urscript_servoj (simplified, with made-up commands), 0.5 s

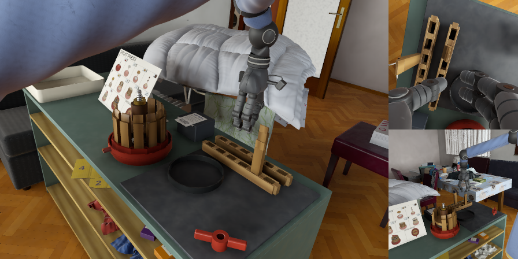R joints 119 21 -126 87 -67 28 -43, 866 -134 211, -1 0 -100, -96 -27 1, 20, tips 0 -22 177, 15 21 178, -15 21 178. Torso joints 603. Base. Camera 229 -636 600, 57 68 -47, 78 -62 6
servoj([2.0819, 0.3718, -2.1942, 1.5251, -1.1736, 0.4951, -0.7418])
rq_move(221)
set_thumb([0.000, -0.022, 0.177])
set_index([0.015, 0.021, 0.178])
set_middle([-0.015, 0.021, 0.178])
set_torso([0.603])
set_base([0.000, 0.000, 0.0000])

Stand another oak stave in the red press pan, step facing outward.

servoj([2.0434, 0.4027, -2.1997, 1.4651, -1.1873, 0.4673, -0.6005])
rq_move(220)
set_index([0.015, 0.020, 0.177])
set_middle([-0.015, 0.020, 0.178])
set_torso([0.602])
set_base([0.000, 0.000, 0.0002])
